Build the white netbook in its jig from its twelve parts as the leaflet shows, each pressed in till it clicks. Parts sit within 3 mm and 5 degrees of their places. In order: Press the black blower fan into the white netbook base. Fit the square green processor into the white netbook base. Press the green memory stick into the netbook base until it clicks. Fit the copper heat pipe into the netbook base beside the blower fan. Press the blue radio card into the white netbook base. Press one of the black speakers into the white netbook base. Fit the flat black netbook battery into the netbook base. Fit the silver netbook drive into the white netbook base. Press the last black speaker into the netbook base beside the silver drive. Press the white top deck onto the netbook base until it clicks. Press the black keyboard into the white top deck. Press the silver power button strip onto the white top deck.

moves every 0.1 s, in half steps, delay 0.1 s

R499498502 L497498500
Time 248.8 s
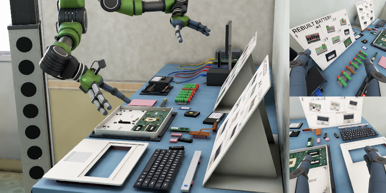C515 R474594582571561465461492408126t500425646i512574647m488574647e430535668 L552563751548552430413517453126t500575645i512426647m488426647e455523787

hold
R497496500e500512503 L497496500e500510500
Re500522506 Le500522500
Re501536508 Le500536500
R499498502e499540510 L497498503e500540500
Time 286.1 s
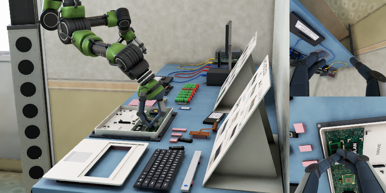C515 R502617602500600500403500524000t500497642i512506645m488504644e431545671 L488591823548584526447505585059t500539646i512463647m488463647e386542776

R499510502
R499504502
R499500502
Rm500496499
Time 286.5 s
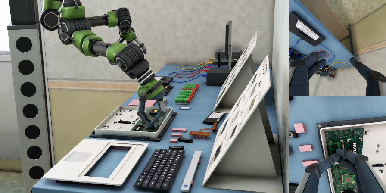C515 R501617602499600500403499524000t500496642i512505645m488503644e430545671 L488591823548584526447505585059t500539646i512463647m488463647e386542776

hold
R499500502
R499500502
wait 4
R499502502
hold
hold
R499486502t500502499i500496498m500498499
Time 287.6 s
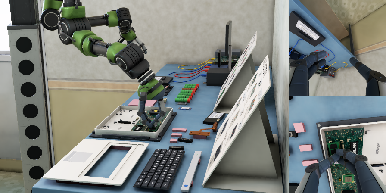C515 R502617603499600500403499524000t500496643i512504645m488504645e430545671 L488591823548584526447504585059t500539646i512463647m488463647e386541776

R499470502t500494501i500505500m500506501
R500462500t500484503i500515501m500515502
R499464502t500482503i500518502m500517502
R497476500t500486502i500514501
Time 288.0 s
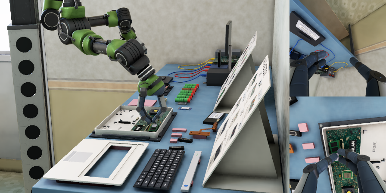C515 R502612603499600500403499524013t500484645i512514646m488515646e430545672 L488591823548584526447504585059t500539646i512463647m488463647e386542776

R497484500
R498492499m500503500
hold
hold
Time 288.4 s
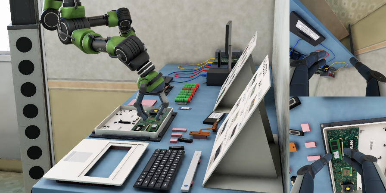C515 R502610603499600500403499524027t500477646i512521646m488521647e429545672 L488591823548584526447504585059t500539646i512463647m488463647e386541776

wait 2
R501508498498494499500t500506500i500495500m500495500
R504516498498488499500
R504520498498486499500t500506500m500495500
R504516498501488498500t500506500i500495500m500494500
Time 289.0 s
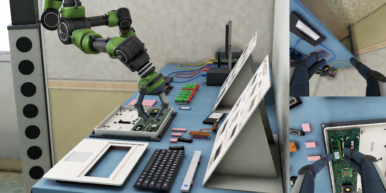C515 R502612602500600500402500521019t500482646i512518647m488518647e430545671 L488591823548584526447504585059t500539646i512463647m488463647e386541776

Rt500506500i500495500m500494500
R498504499500496500500t500506500i500495500m500494500
R497508500t500506500i500495500m500494500
R497514500t500506500i500495500m500494500
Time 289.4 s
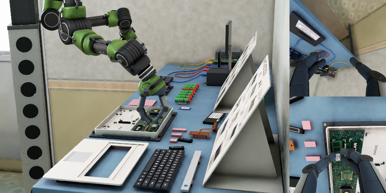C515 R503614602500600500401500516007t500488646i512513647m488512647e431545671 L488591823548584526447504585059t500539646i512463647m488463647e386541776

R499518502t500506500i500495500m500494500
R499518502i500495500m500495500
Ri500495500
R497506500t500503499i500498499m500497499
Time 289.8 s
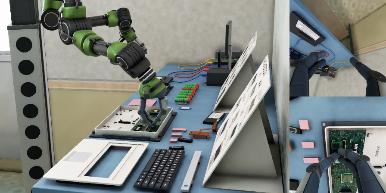C515 R503616602500600500401500516000t500495646i512507647m488506647e431544670 L488591823548584526447504585059t500539646i512463647m488463647e386541776

R493506502500504500500t500503498i500497499m500495498
R490506502500510500500t500505497i500496498m500494497
R487506502500514500500t500508496i500494497m500492496
R487504502500514500500t500509495i500493496m500491496
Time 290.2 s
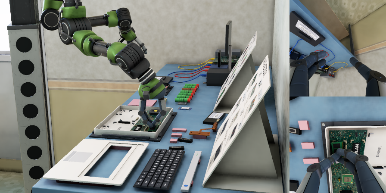C515 R502617602500600499402500519000t500496644i512505646m488504646e430545671 L488591823548584526447505585059t500539646i512463647m488463647e386541776

Rt500509496i500493497
hold
R494504500m500493497
R497504497
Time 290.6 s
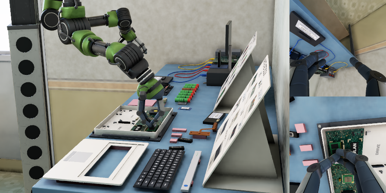C515 R501617602500600499403501524000t500497644i512504645m488503646e430545672 L488591823548584526447504585059t500539646i512463647m488463647e386541776

R500504497
R501504498
R503504500
R503504503
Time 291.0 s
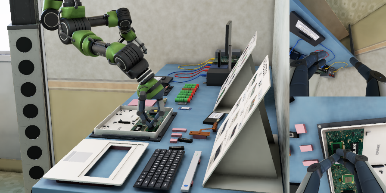C515 R501617602500600499403500524000t500498644i512504646m488503646e430545671 L488591823548584526447505585059t500539646i512463647m488463647e386541776

R502504504
R499504507
R496504507
R495504506
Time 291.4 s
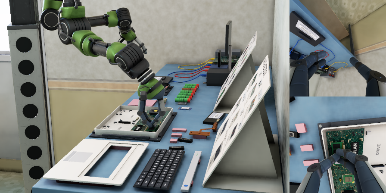C515 R502617602500600499403500524000t500498644i512504646m488503646e430545672 L488591823548584526447504585059t500539646i512463647m488463647e386541776

R496504502
R497504500
R498510499
R498516499
R498524499
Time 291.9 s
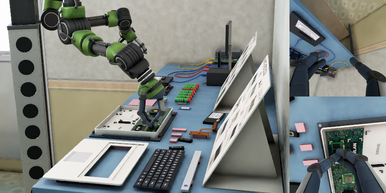C515 R502617602500600499403500524000t500498644i512504646m488503646e430544671 L488591823548584526447505585059t500539646i512463647m488463647e386541776

R497530500
R497536500
R497542500
Ri500494498
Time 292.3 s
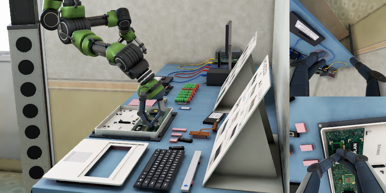C515 R502617602501600499403501524000t500498643i512505645m488503645e431544671 L488591823548584525447505585059t500539646i512463647m488463647e386541776

hold
R497540500
hold
hold
R497522500
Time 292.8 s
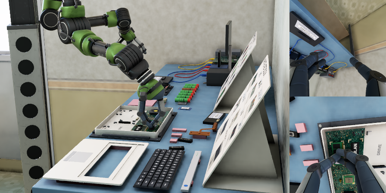C515 R502617602501600499403502524000t500498643i512505645m488504645e431544671 L488591823548584525447505585059t500539646i512463647m488463647e386541776

R497506500
R497494500
R497482500
R500462500498502499500
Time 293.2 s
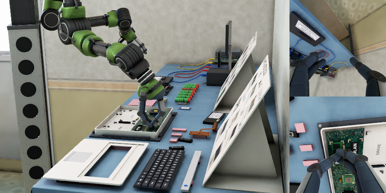C515 R502617602500600500403500524000t500498644i512504646m488503646e430545672 L489591822548584526447504585059t500539646i512463647m488463647e386542776

R508442499494500492500t500507496m500493497
R536436491479500475500t500497500i500504500m500503500
R569440477464500456500t500478502i500521501m500521501
R599458463459500452500t500467502i500527501m500526501
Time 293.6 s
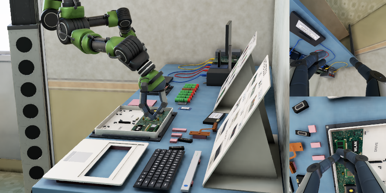C515 R507607600511599490404513523000t500493644i512509646m488507646e428545674 L488591823548584526447504585059t500539646i512463647m488463647e386542776

R617474455467500462500t500468501i500529501m500530501
R628494448492500491500m500521500
R629510446519500521500
R618522450535500540500
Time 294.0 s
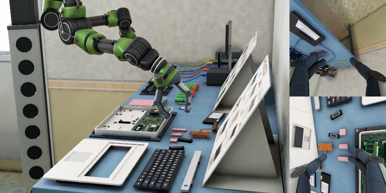C515 R527605592522596481406525521057t500462646i512536647m488536647e437544665 L488591823548584526447505585059t500539646i512463647m488463647e386542776

R594530459536500544500
R560530475527500533500
R530524489516500519500
R507518498
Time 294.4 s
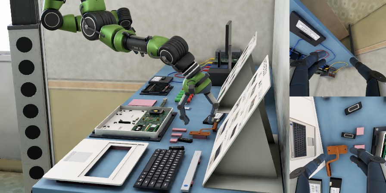C515 R540611587501600499403501524060t500461645i512537647m488538647e458537648 L489591822548584526447504585059t500539646i512463647m488463647e386541776

R499510502503500503500
R496506502
R500502500500500500500
hold
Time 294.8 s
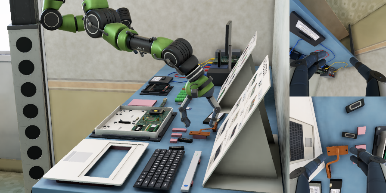C515 R540612587500600500403500524060t500461645i512537647m488538647e460536646 L488591823548584526447504585059t500539646i512463647m488463647e386541776

hold
hold
hold
hold
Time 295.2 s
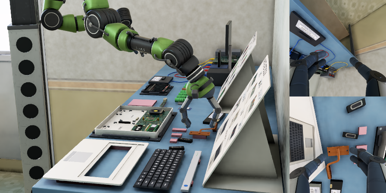C515 R540612587500600500403500524060t500461645i512537647m488538647e460536646 L488591823548584526447504585059t500539646i512463647m488463647e386541776

hold
R496496502
hold
R496496502
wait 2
R497510503
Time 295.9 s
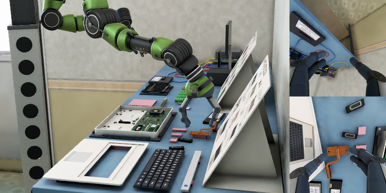C515 R540612587500600500403500524060t500461645i512537647m488538647e459536646 L488591823548584526447504585059t500539646i512463647m488463647e386541776

R497520503
R499528502
R499526502t500504500i500496500m500496500
R499520502t500505500i500495500m500495500
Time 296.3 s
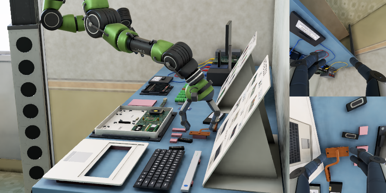C515 R540616587500600500403500524059t500462645i512537647m488538647e460535646 L488591823548584526447504585059t500539646i512463647m488463647e386541776

Rt500505500i500495500m500495500
Rt500505500i500495500m500495500
Rt500502500i500498500m500498500
Rt500507499i500494499m500494499
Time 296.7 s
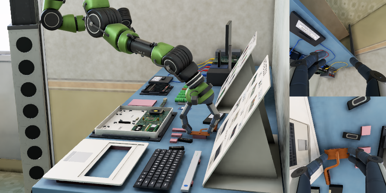C515 R540617587500600500403500524048t500467645i512532647m488533647e461535645 L488591823548584526447504585059t500539646i512463647m488463647e386541776

R497500500t500512497i500490498m500490498
Rt500514497i500489498m500489498
R497498500
R497486500
R497472500
R499466502
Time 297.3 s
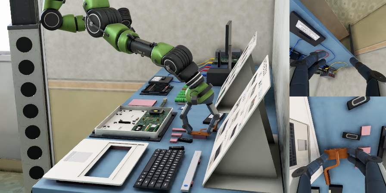C515 R540617587500600500403500524047t500468645i512532647m488532647e460536646 L488591823548584526447504585059t500539646i512463647m488463647e386541776

R499468502
R499476502
R499484502
R499490502
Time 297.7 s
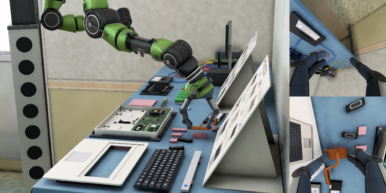C515 R540612587500600500403500524046t500468645i512532647m488532647e459536647 L488591823548584526447504585059t500539646i512463647m488463647e386541776

hold
hold
hold
R484482516
R466470531
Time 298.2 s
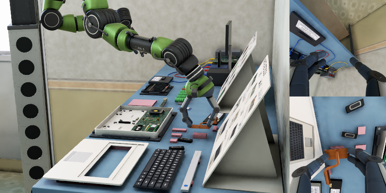C515 R540612587500600500403500524046t500468645i512532647m488532647e459536647 L488591823548584526447504585059t500539646i512463647m488463647e386541776

R437470562501500498500
R412480586
R395492605503500500500
R389496610
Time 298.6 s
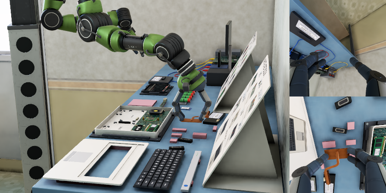C515 R530608597500600500403500524046t500468645i512532647m488532647e445542659 L488591822548584526447504585059t500539646i512463647m488463647e386541776

R389498610503500500500
R390498609
R397502601504500498500
R407504592
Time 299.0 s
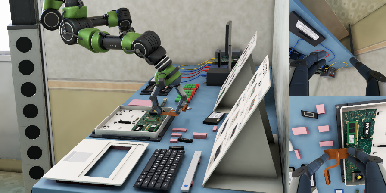C515 R512608615501600501403501524046t500468645i512532647m488532647e426544675 L488591823548584526447504585059t500539646i512463647m488463647e386542776

R429512569
R454520545501502498500
R478520520
R491518508
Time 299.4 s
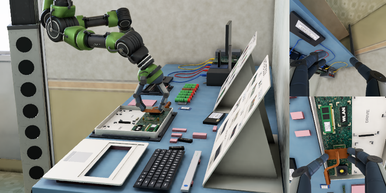C515 R501610626502600502403501524046t500468645i512532647m488532647e416543683 L488591823548584526447505585059t500539646i512463647m488463647e386542776

hold
hold
hold
hold
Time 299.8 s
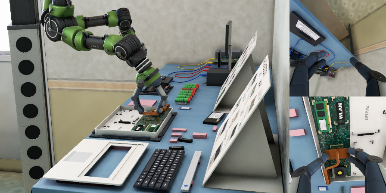C515 R500612627502600502403501525046t500468645i512532647m488532647e415543683 L488591823548584526447504585059t500539646i512463647m488463647e386541776

hold
hold
R500500500
R501500498
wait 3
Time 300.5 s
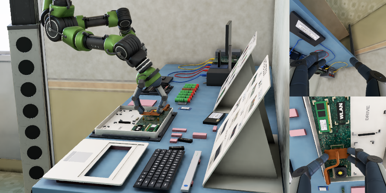C515 R501612627502600502403501525046t500468645i512532647m488532647e416543683 L488591823548584526447504585059t500539646i512463647m488463647e386541776

R499508502
R497516503
R497522503
R497522503
R499522502
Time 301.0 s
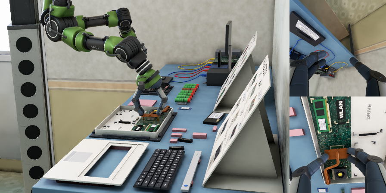C515 R500614627502600502403501525046t500468645i512532647m488532647e416543683 L488591823548584526447504585059t500539646i512463647m488463647e386541776

R499522502
R500520500
R497528500
R497534500
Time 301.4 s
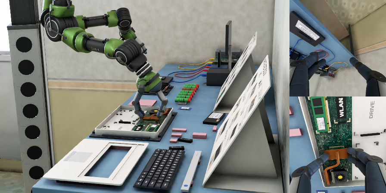C515 R501616627502600502403502525047t500468645i512532647m488532647e416543682 L488591823548584526447505585059t500539646i512463647m488463647e386541776

R497538500
R497540500
hold
hold
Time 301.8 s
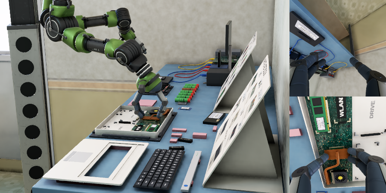C515 R501616627502600501403501525047t500468645i512532645m488532646e417543682 L488591823548584525447505585059t500539646i512463647m488463647e386541776

hold
R496522502
R496508502t500513497m500489499
R497504500t500509498i500492500m500493500
R497500500t500501500i500499501m500500501
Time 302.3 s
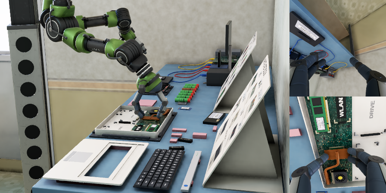C515 R501616627501600502403501525047t500468645i512532646m488532646e417543682 L488591823548584526447505585059t500539646i512463647m488463647e386542776

R497494500t500495500i500504500m500504500
R497484503t500494500i500504500m500504500
R500464506497496495500t500493501i500505501m500505500
R507444514494488492500t500504500i500496500m500495500
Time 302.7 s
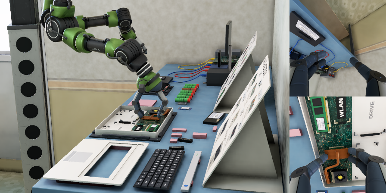C515 R501615627502600502403501525054t500464645i512535646m488535646e416543683 L488591823548584526447504585059t500539646i512463647m488463647e386542776

R524442533484468479500t500511500i500488500m500488500
R543448557473446467500t500512500i500488500
R556462576465430455500t500504500i500497500m500497500
R556472576465430455500t500504499i500497499m500497499
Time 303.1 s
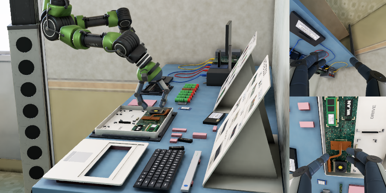C515 R506606633514599494401515504036t500473645i512526647m488526647e408541686 L488591823548584526447504585059t500539646i512463647m488463647e386542776

R540484552475450468500t500503500i500497500m500497500
R522494526t500504499m500497499
Rt500507498i500494499m500494499
Rt500502500i500498500m500498500
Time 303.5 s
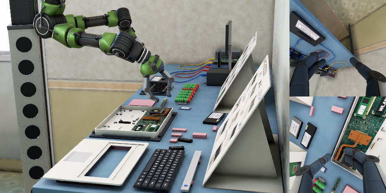C515 R512603641533593486408529475030t500476645i512523646m488523646e404540686 L488591823548584526447505585059t500539646i512463647m488463647e386541776

Rt500502500i500498500m500498500
Rt500498502i500500501m500500501
R505500510500490503500t500502500i500497500m500498500
R519502527499474510500t500499501i500500501m500500501
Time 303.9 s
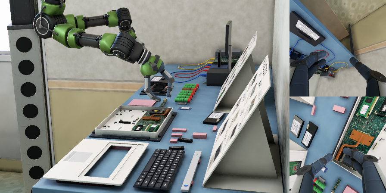C515 R513604641534593487408530475026t500478645i512521646m488521646e405540686 L488591823548584526447504585059t500539646i512463647m488463647e386541776

R540506552497450519500i500501500
R560508574497426529500
R573510590497410534500i500501500
R579512598496400539500
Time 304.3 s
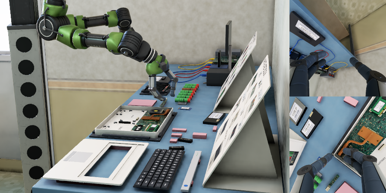C515 R519605650526596494417519448027t500478646i512522647m488521647e415543678 L488591823548584526447505585059t500539646i512463647m488463647e386541776

R578516600498402537500
R572520592497408534500
R556524573498428527500
R535528548500452518500
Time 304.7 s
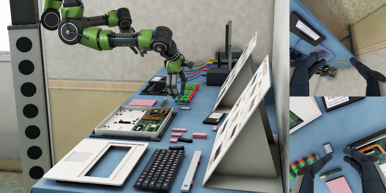C515 R532608666507600500453503412027t500478646i512522647m488521647e439544670 L489591823548584526447504585059t500539646i512463647m488463647e386541776

R517526527499474510500
R504520511
R500512503
hold
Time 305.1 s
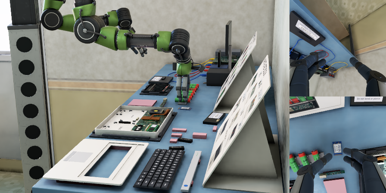C515 R535612671500600500468500405027t500478646i512522647m488521647e445543669 L488591823548584526447504585059t500539646i512463647m488463647e386541776

hold
hold
hold
R499518502
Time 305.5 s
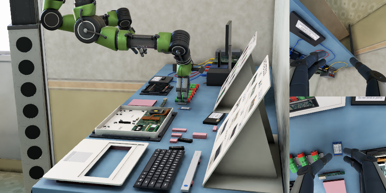C515 R535613671500600500468500405027t500478646i512522647m488521647e446543669 L488591823548584526447504585059t500539646i512463647m488463647e386541776

R499536502
R497546500500502500500
R498542499t500505500i500495500m500495500
R498528499i500489500m500494500
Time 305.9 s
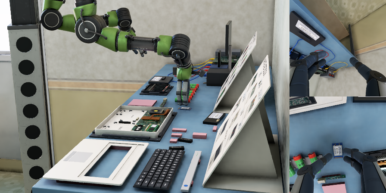C515 R535618671500600500468500405027t500478646i512522647m488521647e447543669 L488591823548584526447504585059t500539646i512463647m488463647e386541776

Rt500505500i500495500m500494500
R497506500t500505500i500494500m500494500
Rt500505500i500496500m500494500
Rt500502499i500498499m500498499
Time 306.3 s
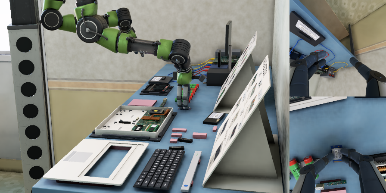C515 R535621671500600500467500405015t500483646i512515647m488515647e447543669 L488591823548584526447504585059t500539646i512463647m488463647e386541776

Rt500505498i500496498m500496498
Rt500507497i500493497m500493497
R499498502
R497484500t500507498i500494499
